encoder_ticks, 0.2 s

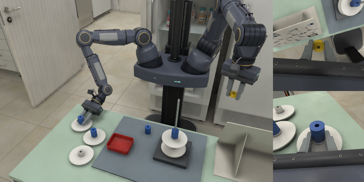R joints 52 69 21 105 -17 -61 142, 557 -383 26, 90 -24 -37, -26 -97 0, 29. L joints -16 38 -36 58 2 85 141, 567 311 356, 0 0 -100, -43 -90 0, 25. Torso joints 529. Base. Camera 1296 189 824, -78 -27 -56, -32 95 -2
2639,2837,2292,3247,1854,1348,3662,29,1868,2483,1635,2707,2069,3011,3657,25,529,0,0,2048

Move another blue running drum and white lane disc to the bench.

2638,2840,2293,3246,1859,1344,3660,43,1868,2483,1635,2707,2069,3012,3657,0,529,0,0,2048
